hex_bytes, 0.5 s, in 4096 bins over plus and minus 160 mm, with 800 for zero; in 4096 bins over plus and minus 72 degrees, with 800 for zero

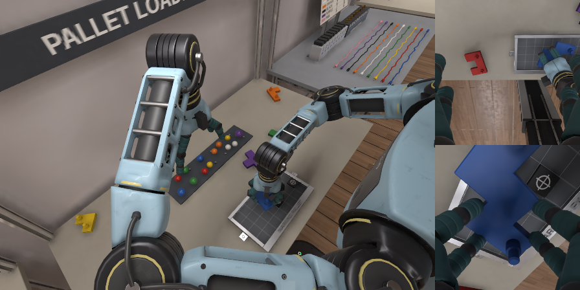R 107 702 358, 2 100 1, 98 -2 -20, 44, tips 20 -29 130, 19 31 131, -19 30 131, -19 -31 131. L -81 389 328, 0 100 0, 69 0 72, 112, tips 19 66 131, 19 -66 131, -19 -66 131, -19 66 131. Base. Camera 1651, -6 76 65, 100 8 0

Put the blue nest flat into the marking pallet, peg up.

6FF7669EF7FF802740BD180080080080D80280680D80880580D8078027FF8017FF800800800000800800800800800800800800800800800800800800800
